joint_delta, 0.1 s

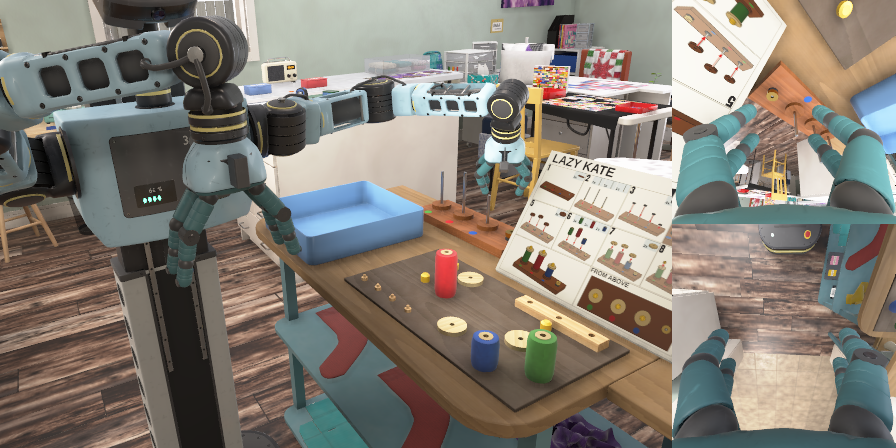R joints 120 13 -101 68 118 -98 -36, 508 -43 1154, 0 0 -100, 0 100 0, 112, tips 19 -66 131, 19 66 131, -19 66 131, -19 -66 131. L joints 81 107 -78 87 72 -100 19, 244 701 1014, -24 29 -93, -75 -66 -1, 57, tips 18 37 131, 19 -36 131, -19 -37 131, -19 37 131. Torso joints 702. Base. Camera 1049 -229 1408, -80 48 -37, 53 85 -5

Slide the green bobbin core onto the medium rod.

R500501500501500500500500 L490444502547502508511501t500500500i500500500m500500500r500501500 B500500500
